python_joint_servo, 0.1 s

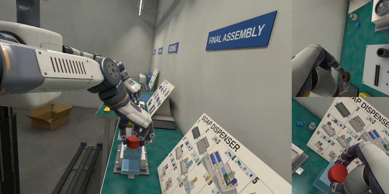R joints 97 71 -102 133 -121 59 -114, 463 -212 202, -2 14 -99, 99 14 0, 32, tips 15 22 124, 24 69 125, 6 70 125, -11 43 55, -22 42 50. L joints 74 78 -82 136 47 -56 17, 471 267 191, 32 29 -90, -72 70 -3, 9, tips 14 -29 125, 15 -61 126, 7 -45 62, -10 -42 56, -22 -42 51. Torso joints 689. Base. Camera 441 -680 447, 9 97 -22, 99 -6 12
right.servo_j([1.699, 1.246, -1.776, 2.324, -2.105, 1.022, -1.996])
right.gripper.move(0.032)
right.move_thumb(0.015, 0.022, 0.124)
right.move_index(0.024, 0.069, 0.125)
right.move_middle(0.006, 0.070, 0.125)
right.move_ring(-0.011, 0.043, 0.055)
right.move_little(-0.022, 0.042, 0.050)
left.servo_j([1.298, 1.363, -1.434, 2.376, 0.818, -0.978, 0.303])
left.gripper.move(0.009)
left.move_thumb(0.014, -0.029, 0.125)
left.move_index(0.015, -0.061, 0.126)
left.move_middle(0.007, -0.045, 0.062)
left.move_ring(-0.010, -0.042, 0.056)
left.move_little(-0.022, -0.042, 0.051)
torso.move(0.689)
base.move(0.000, 0.000, 0.000)

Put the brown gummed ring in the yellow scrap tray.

right.servo_j([1.699, 1.245, -1.777, 2.322, -2.104, 1.022, -1.998])
right.gripper.move(0.018)
right.move_thumb(0.017, 0.045, 0.118)
right.move_index(0.022, 0.058, 0.122)
right.move_middle(0.006, 0.058, 0.121)
right.move_ring(-0.011, 0.044, 0.055)
left.servo_j([1.213, 1.475, -1.475, 2.291, 0.795, -0.776, 0.201])
left.gripper.move(0.000)
left.move_thumb(0.016, -0.046, 0.120)
left.move_index(0.018, -0.044, 0.120)
left.move_ring(-0.010, -0.042, 0.057)
left.move_little(-0.021, -0.042, 0.051)
